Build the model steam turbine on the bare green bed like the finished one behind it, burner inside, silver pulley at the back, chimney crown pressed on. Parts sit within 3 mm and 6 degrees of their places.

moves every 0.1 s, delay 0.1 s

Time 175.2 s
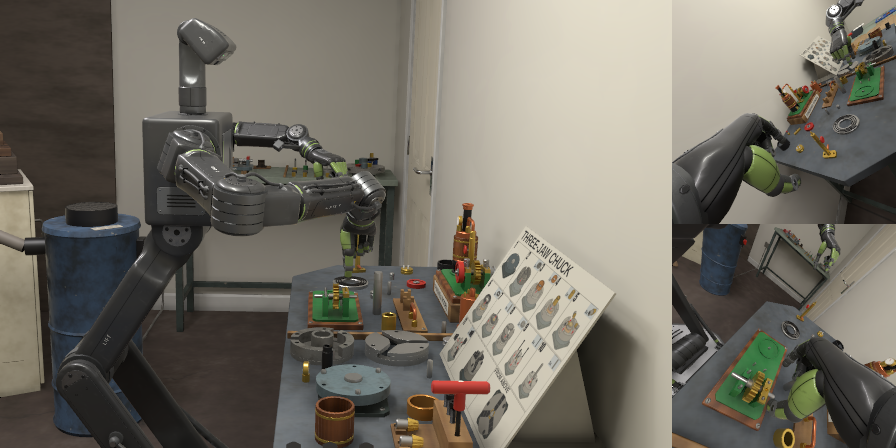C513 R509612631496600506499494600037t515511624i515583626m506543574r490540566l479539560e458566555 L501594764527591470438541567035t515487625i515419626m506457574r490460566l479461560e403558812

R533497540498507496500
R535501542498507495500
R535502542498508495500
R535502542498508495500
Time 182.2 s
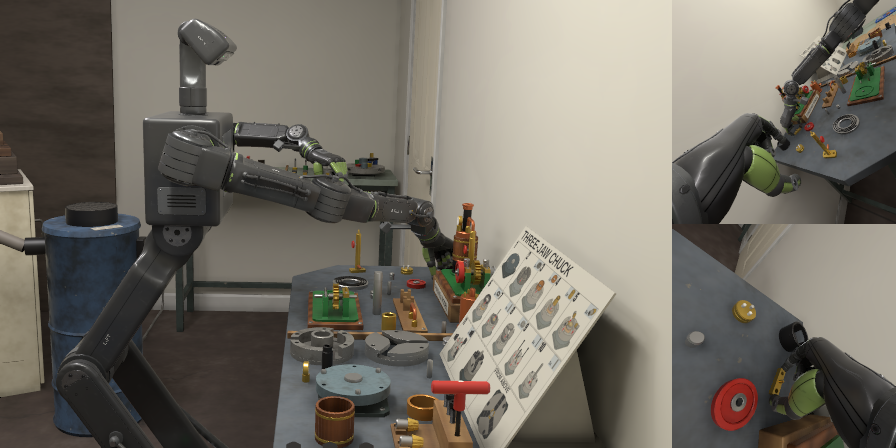C513 R572641709523597489545499589025t514518624i515573625m506543569r490540561l479540555e496579643 L501594764527591470438541567035t515487625i515419626m506457574r490460566l479461560e403558812

R499477498
R499461498500500499500t501507499i501494499m500500497r500501497l500500498e508478487
R496451497t501505499i501496499m500501498r499501499l500501499
R490449491500499500500m500501500r499502500l500501500
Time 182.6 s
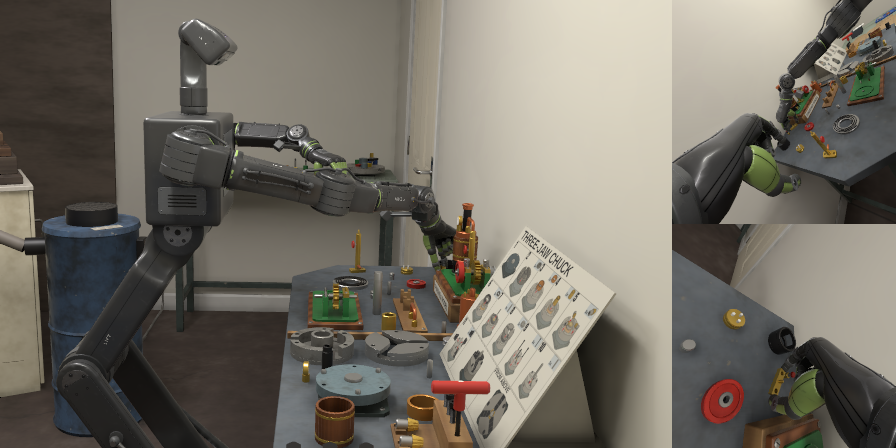C513 R572630708524596489545499589025t515518624i515573625m507544566r491540558l479540553e498574638 L501594764527591470438541567035t515487625i515419626m506457574r490460566l479461560e402558812

R483454484500497501500r499501501
R475466474500496501500i500495500m500500502r500501502l500500501
R467480467500495501500e498489447
R462491462500494501500t500507499i501493499
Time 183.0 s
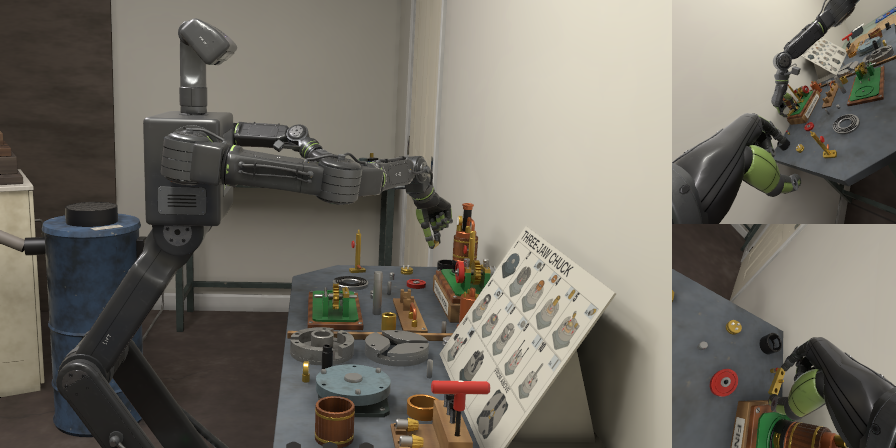C513 R564613701525596490541499591026t515518624i515573625m506544567r490542559l478541554e501565623 L501594764527591470438541567035t515487625i515419626m506457574r490460566l479461560e402558812

R460498461500493501500i501492498m500500499r500500499
R460501461500493501500t500508499i501491498m500500498r500500498l500500499
R461501462500493501500t500510499i501491499m500500497r500501497l500501498
R461502462500493501500
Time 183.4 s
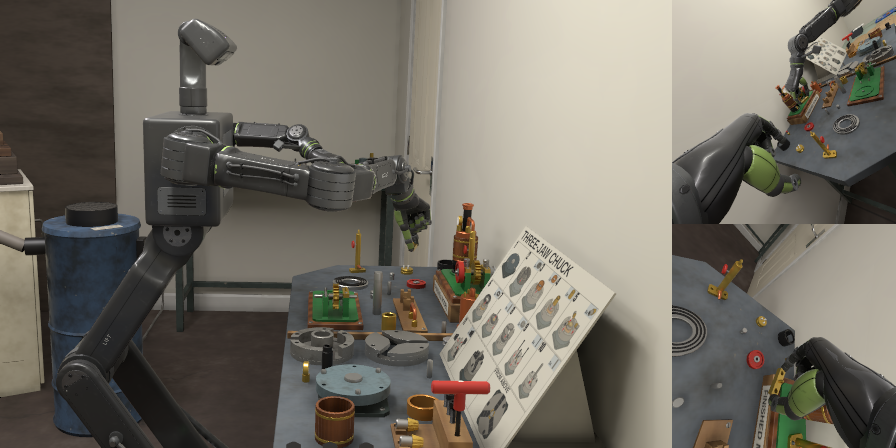C513 R549612684526596493532499595026t515518624i515572625m506544566r490542559l478541553e497564599 L501594764527591470438541567035t515487625i515419626m506457574r490460566l479461560e402558812

R461502461500494501500m500501498r500501498l500501498
R461501461499494501500t500509499e473496457
R461501461499493501500
R461501461500493502500
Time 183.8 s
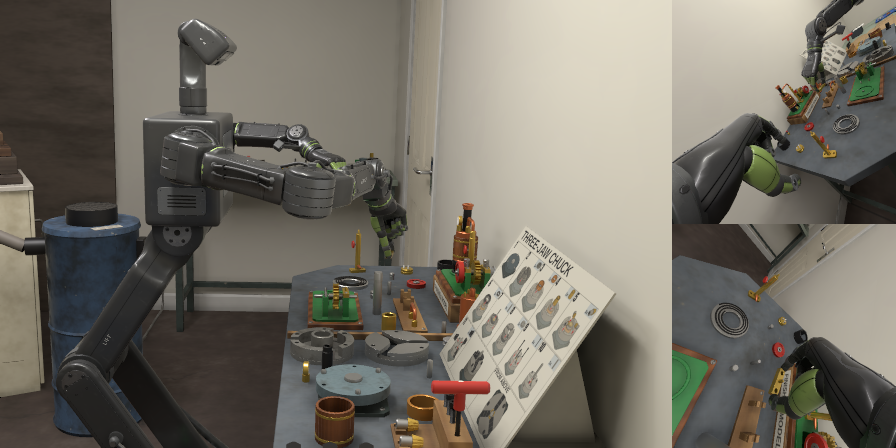C513 R533612667526596494523500597026t515518624i515573626m506545563r490543557l478542551e487564579 L501594764527591470438541567035t515487625i515419626m506457574r490460566l479461560e402558812

R461501461500493502500
R461501462500493501500
R461502462500493501500
R462501462500493501500
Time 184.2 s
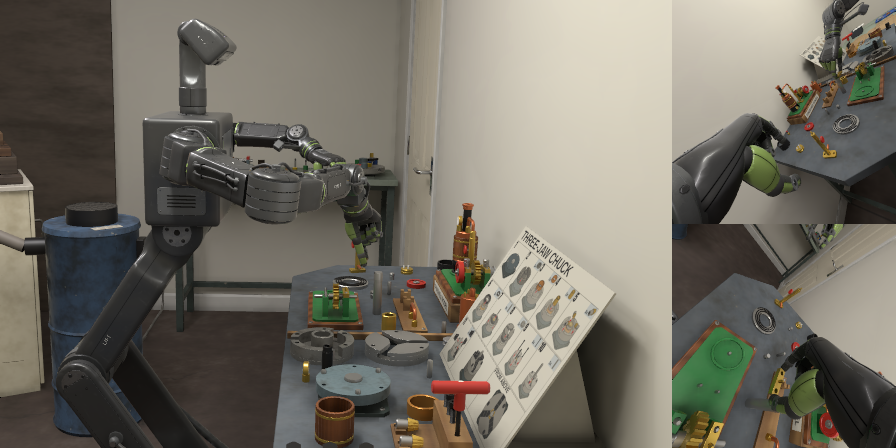C513 R517613651526597496513500599026t515518624i515573626m506545563r490543556l478542551e472563563 L501594764527591470438541567035t515487625i515419626m506457574r490460566l479461560e403558812

R462501462500494501500
R464501464500494501500
R468502468500494500500
R477508477500496500500
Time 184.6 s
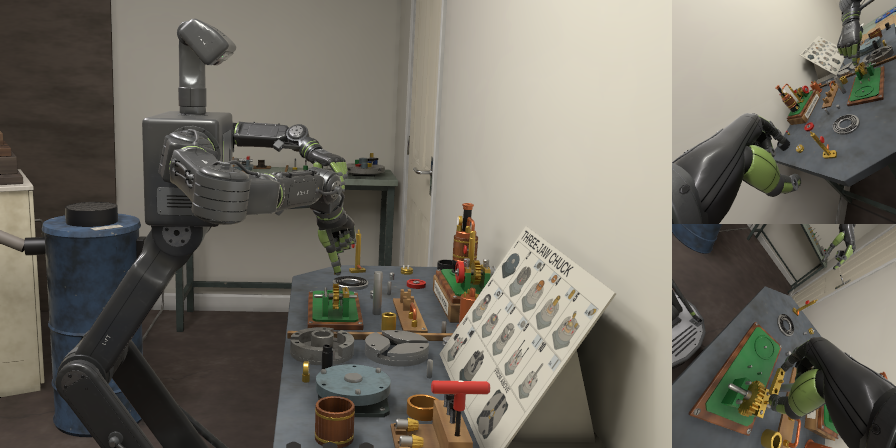C513 R502614635526597499504501600026t515518624i515573626m506545563r490543556l478542551e451561551 L501594764527591470438541567035t515487625i515419626m506457574r490460566l479461560e403558812

R486515485500498501500t501508499i501492499
R494515493500499501500t501507499i501493499
R500511498t500505499i500495499m500499501r500500501l501499501
R501506499t500505499m500499503r500499502l501499502
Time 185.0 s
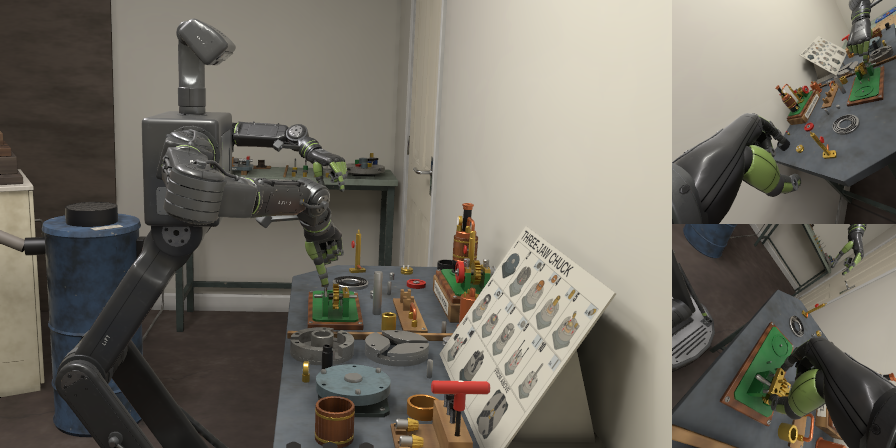C513 R496619630525597499501500600026t515518624i515573626m506545563r490543556l478542551e441560548 L501594764527591470438541567035t515487625i515419626m506457574r490460566l479461560e403558812

R500502500r500499503l501499503
Rm500500503
hold
hold
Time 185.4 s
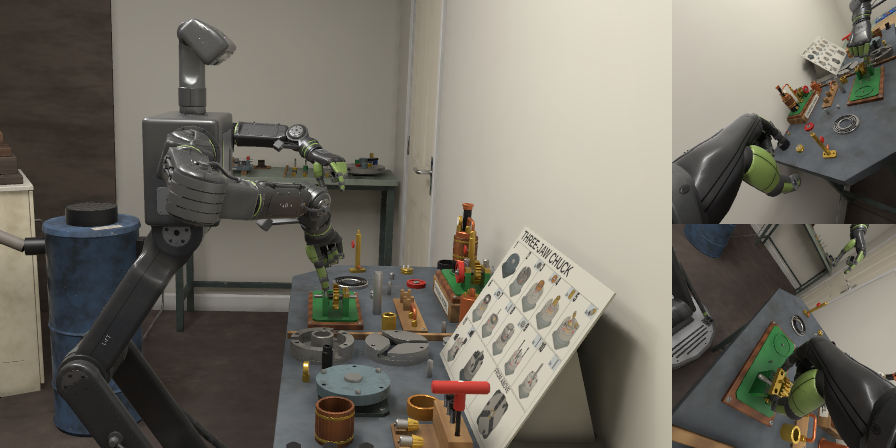C513 R497621630525597499501501600026t515518624i515573625m506544567r490542560l479540554e441561548 L501594764527591470438541567035t515487625i515419626m506457574r490460566l479461560e403558812

hold
hold
R501499500
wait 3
R501501500500499501500
R501503500
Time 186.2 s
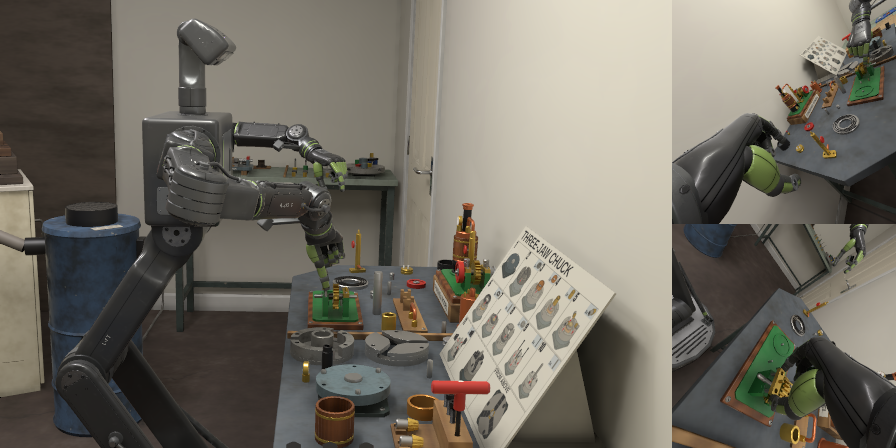C513 R497620630525597499501501600026t515518624i515573625m506544567r490542560l479540554e441561548 L501594764527591470438541567035t515487625i515419626m506457574r490460566l479461560e403558812

R501504500501499501500
R500504500
R500504499
R500503499
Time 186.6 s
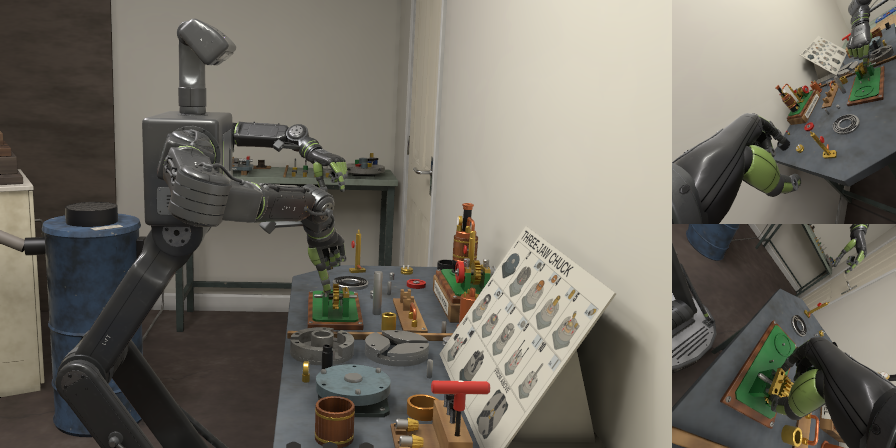C513 R497622630524597500499500600026t515518624i515573625m506544567r490542560l479540554e443562548 L501594764527591470438541567035t515487625i515419626m506457574r490460566l479461560e403558812

hold
R500500500
hold
hold
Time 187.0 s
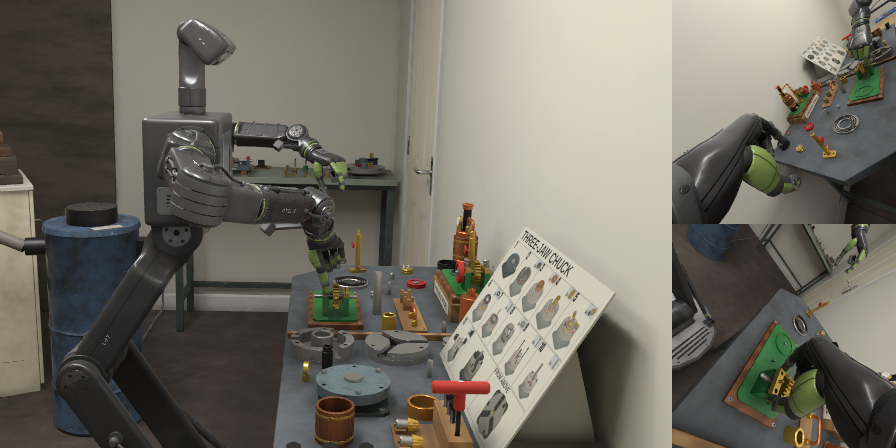C513 R497623630524597500499500600026t515518624i515573625m506544567r490542560l479540554e443562548 L501594764527591470438541567035t515487625i515419626m506457574r490460566l479461560e403558812

hold
R499501499500499499500
R499502499500499498500
R498503500500499497500
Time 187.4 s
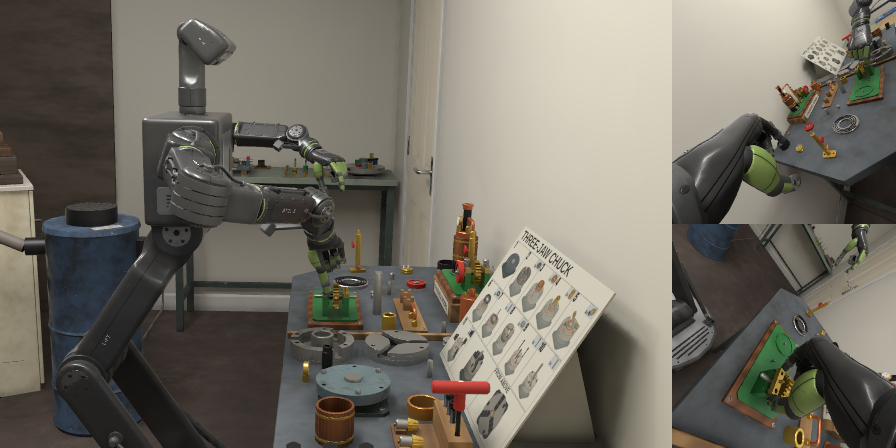C513 R497623630524597501499500600026t515518624i515573625m506544567r490542560l479540554e443562548 L501594764527591470438541567035t515487625i515419626m506457574r490460566l479461560e403558812

R499502500500500497500
R499502499500500498500
R499502499500499498500
hold
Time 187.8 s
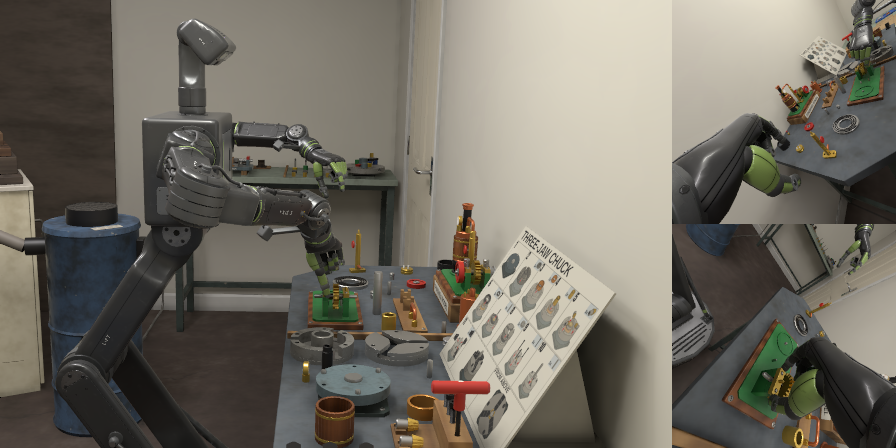C513 R497625630528596501498500600026t515518624i515573625m506544567r490542560l479540554e441562548 L501594764527591470438541567035t515487625i515419626m506457574r490460566l479461560e403558812

hold
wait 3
Rt500503500i501497500
Rt501500500i500499500
Rt500498500i500502500
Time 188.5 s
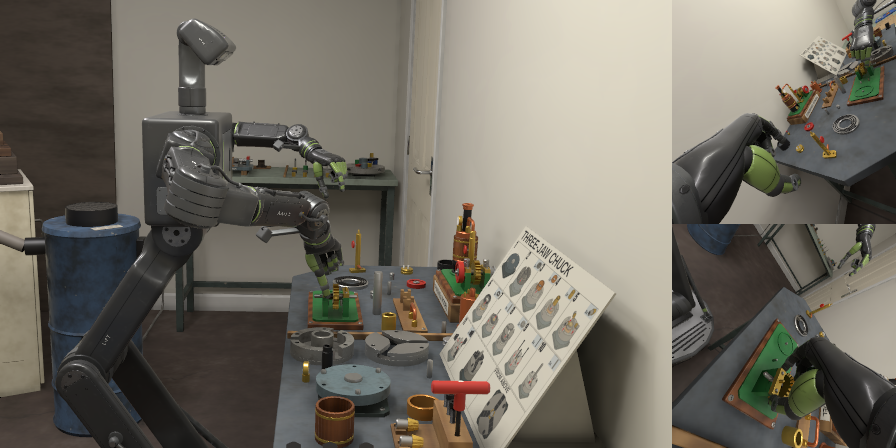C513 R497625630529596501497500600026t515518624i515573626m506544567r490542560l479540554e441562548 L501594764527591470438541567035t515487625i515419626m506457574r490460566l479461560e403558812

R500499500t500496500i500504500
R500493500t500494500i500508500m500500502r500499502l500500501
R500487500m500499504r500498503l500499503
R500485499t500498500i500504500m500499505r500499505l500499504
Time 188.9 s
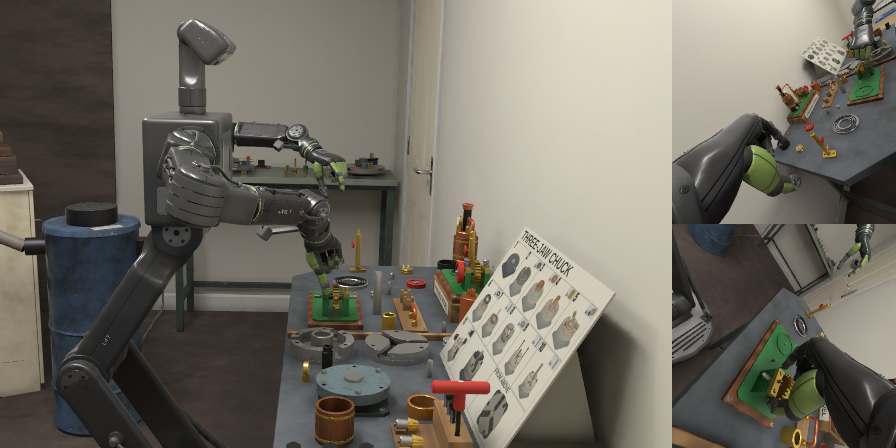C513 R497623630529596501497500600034t515513624i515579626m506544568r490541561l478540555e441562548 L501594764527591470438541567035t515487625i515419626m506457574r490460566l479461560e403558812

R499486499m500499504l500499504
R499489500t500501500m500500503r500500502
R500492500r500500502
hold
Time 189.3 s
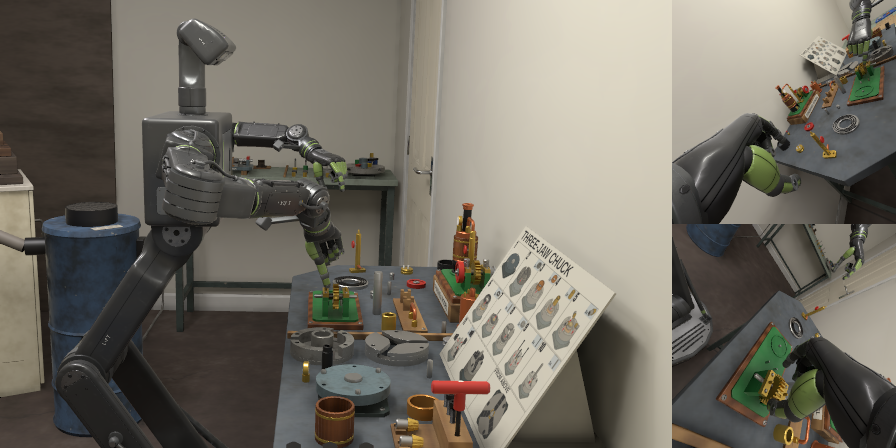C513 R497618630529596501497500600035t515512624i515581626m506543573r490540565l478539559e440561547 L501594764527591470438541567035t515487625i515419626m506457574r490460566l479461560e403558812

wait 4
Ri501501500m500500501
Rt500494501i502507501m499501512
Rt500486501i505514501m498510532
Rt500480500i505521499m499538547
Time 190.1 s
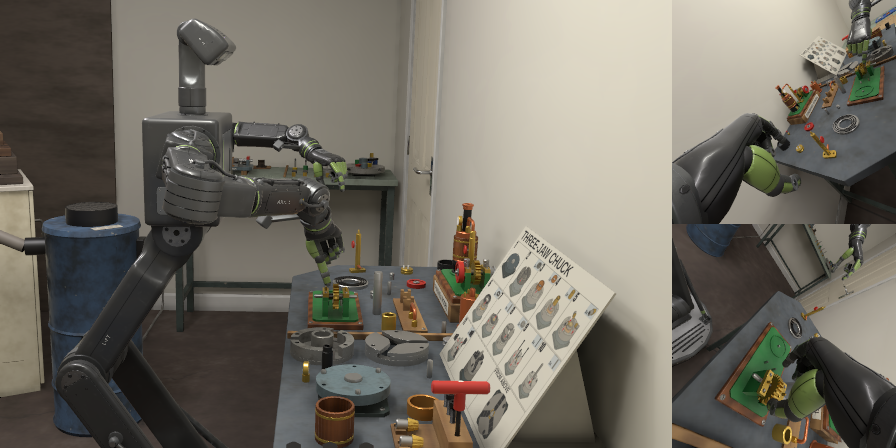C513 R497618630529596501497500600037t515511624i516583626m506543577r490540566l478539559e440560547 L501594764527591470438541567035t515487625i515419626m506457574r490460566l479461560e403558812

Rt500481498i506515498m501559538
Ri505510497m502545520
Ri503504499m502527503
Rm500512499
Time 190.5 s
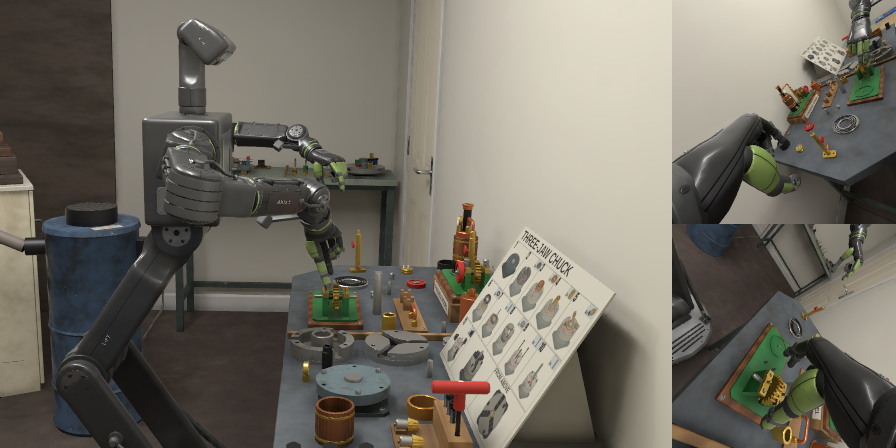C513 R497618630529596501497500600094t515490624i522603625m506594626r490540566l478539559e440560547 L501594764527591470438541567035t515487625i515419626m506457574r490460566l479461560e403558812

hold
R500494500t500511501i500485501m500488500
R500484501i500488501m500488500
R506482510500502502500t500515501i500488500m500488500
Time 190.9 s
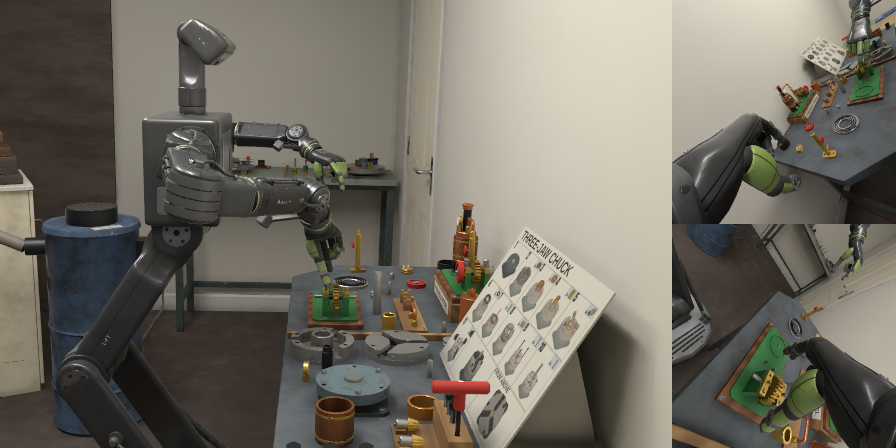C513 R497617630529596501497500600096t515490624i523602625m506603625r490540566l478539559e440560547 L501594764527591470438541567035t515487625i515419626m506457574r490460566l479461560e403558812

R517492524501504504500t500512500i500490500m500488500e536503510
R525503534501506506500t500513500i500488500m500488500e551504517
R528511538501507507500t500513500i500488500m500488500e554507523
R529514539501507508500t500512500i500489500m500488500e553512529
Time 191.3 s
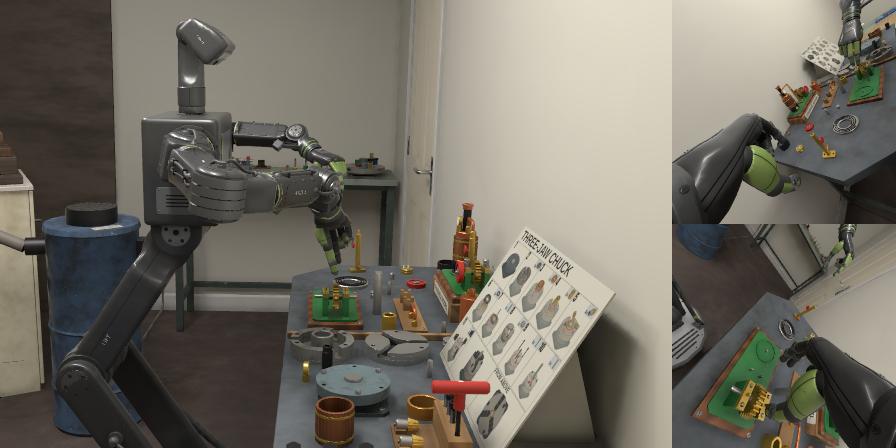C513 R503613639524597500503499600063t515507624i523585626m506585625r490540566l478539559e453561552 L501594764527591470438541567035t515487625i515419626m506457574r490460566l479461560e403558812

R528515540501507507500t500510500i500488500m500488500e549514532
R527515539501507507500t500509500i500488500m500489500e544512534
R527515539501507507500t500509500i500494500m500495500
R526514537501507506500t500499500i500499500m500499500
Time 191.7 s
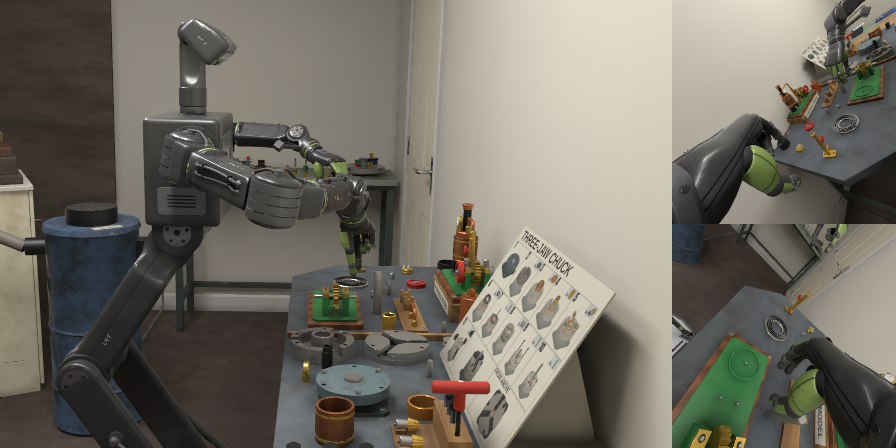C513 R515620657512599500513499599036t515520624i523571626m506570625r490540566l478539559e474566565 L501594764527591470438540567035t515487625i515419626m506457574r490460566l479461560e403558812

R523513534501506505500t501504499i500497499m500496499r500500499l501500499
R518513526501505504500t500503500i500498500m500498500r499500500l501500501
R513515517501504503500t501504499m500498499r500500499l501500500
R507514509t500507499i500497499m500498499r500500498l500500498
